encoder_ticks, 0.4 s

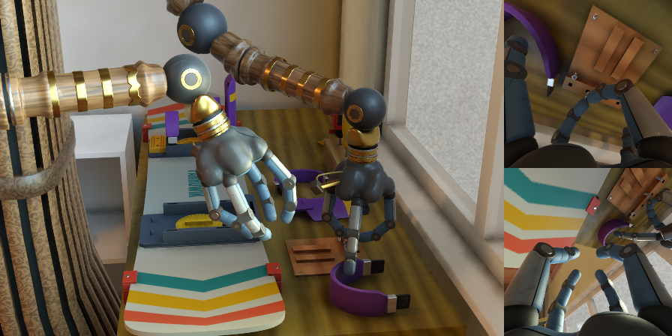R joints -27 -43 17 133 -3 -67 31, 375 -319 187, 46 -12 -88, 86 -21 47, 51, tips 0 -35 179, 35 0 179, 0 35 179, -35 0 179. L joints -28 26 -16 56 7 -81 23, 582 -145 47, 0 0 -100, -94 33 0, 3, tips 0 11 163, 132 0 168, 0 -11 163, -132 0 168. Torso joints 576. Base. Camera 264 -1424 743, 7 92 -38, 100 -8 -1
1746,1562,2246,3559,2019,1287,2396,51,0,-35,179,35,0,179,0,35,179,-35,0,179,1725,2343,1863,2682,2127,1131,2306,3,0,11,163,132,0,168,0,-11,163,-132,0,168,576,0,0,2048

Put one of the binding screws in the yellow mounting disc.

1746,1562,2245,3559,2019,1288,2396,51,0,-35,179,35,0,179,0,35,179,-36,0,179,1736,2254,1864,2886,2103,1014,2350,0,0,9,161,132,0,168,0,-7,160,-132,0,169,575,0,0,2048
